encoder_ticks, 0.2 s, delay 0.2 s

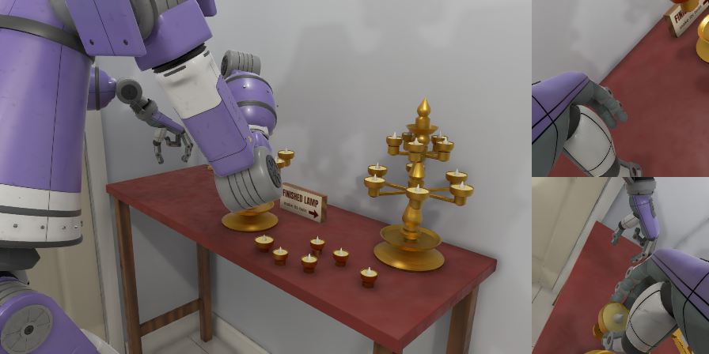R joints 42 16 -25 122 45 -94 -17, 407 -16 197, 1 4 -100, 44 90 5, 33, tips 15 22 124, 24 70 125, 7 71 125, -10 43 56. L joints 61 55 -56 103 57 -50 7, 505 201 123, 0 1 -100, -83 56 0, 52, tips 15 -13 124, 24 -80 125, 6 -81 126, -10 -40 66. Torso joints 465. Base. Camera -406 -649 431, 82 49 -29, 51 -86 1
2531,2228,1762,3438,2560,982,1853,33,15,22,124,24,70,125,7,71,125,-10,43,56,2745,2679,1416,3220,2700,1484,2133,52,15,-13,124,24,-80,125,6,-81,126,-10,-40,66,465,0,0,2048

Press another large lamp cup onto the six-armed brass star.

2513,2233,1758,3432,2552,1003,1842,19,20,56,112,22,53,120,6,52,118,-10,43,56,2745,2679,1416,3220,2701,1484,2133,52,15,-13,124,24,-81,125,6,-81,125,-10,-40,66,465,0,0,2048
